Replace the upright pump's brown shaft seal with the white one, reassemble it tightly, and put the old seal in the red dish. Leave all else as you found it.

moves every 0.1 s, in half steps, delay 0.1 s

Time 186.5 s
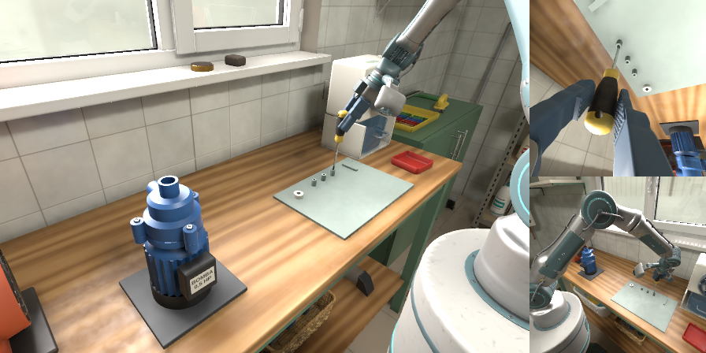C529 R559586479451587499499498400032e596473402

R499484498
R499488498
R499492496
hold
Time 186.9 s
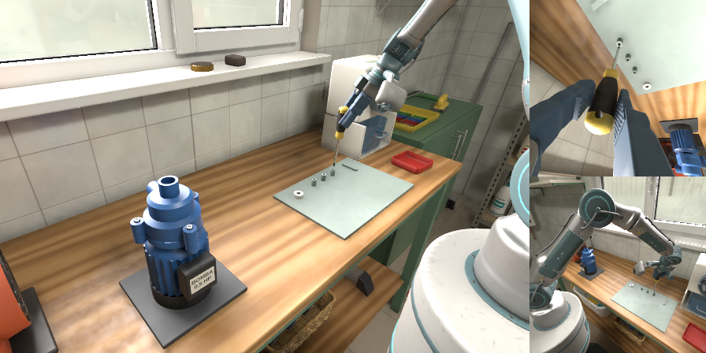C529 R559584479450587499498498400032e596473401

hold
R499498498
hold
R499500498
R499504498
R499506498
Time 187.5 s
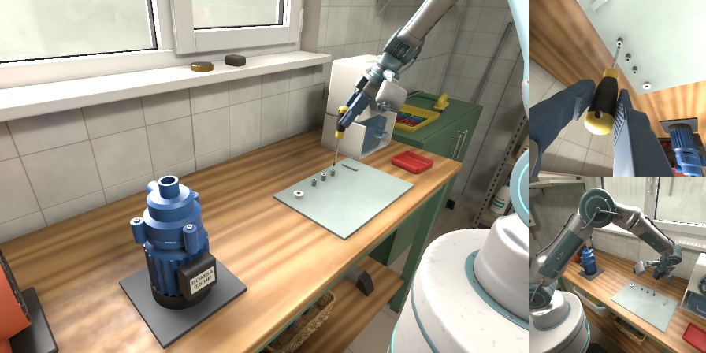C529 R559584479450587499499498400032e596473401

R498506499
R498506499
R498506499
R499508498
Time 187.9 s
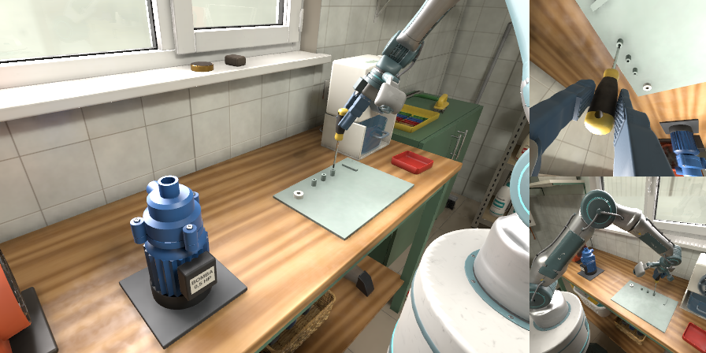C529 R559586480450587499499498400032e596474402

R499508496
R499510496
R499510496
R499510498
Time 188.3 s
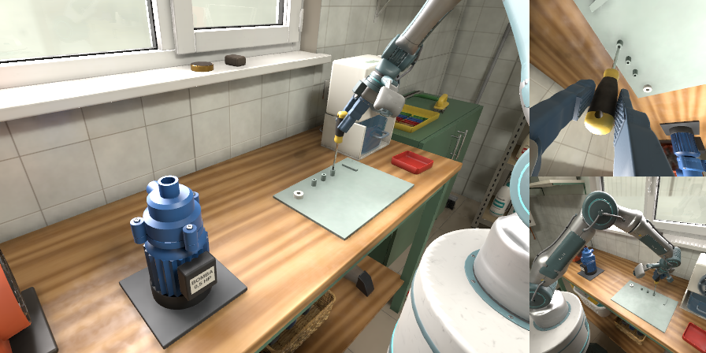C529 R559588480450587499498498400032e596475403

R499508498
R499508498
R501508496
R501508496
